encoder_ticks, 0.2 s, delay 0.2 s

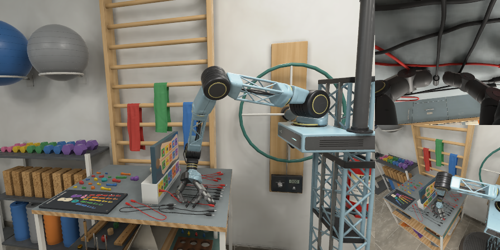R joints -23 73 -37 106 -83 -64 -62, 666 58 808, 7 50 -86, -95 30 10, 15, tips 0 -21 157, 30 124 158, 0 18 160, -30 125 157. Torso joints 665. Camera 542 1211 1394, 10 -98 -15, -99 -10 -4
1792,2877,1628,3256,1109,1322,1341,15,0,-21,157,30,124,158,0,18,160,-30,125,157,665

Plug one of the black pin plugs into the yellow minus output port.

1781,2878,1636,3249,1114,1332,1355,15,0,-21,158,30,125,157,0,18,160,-30,125,157,665
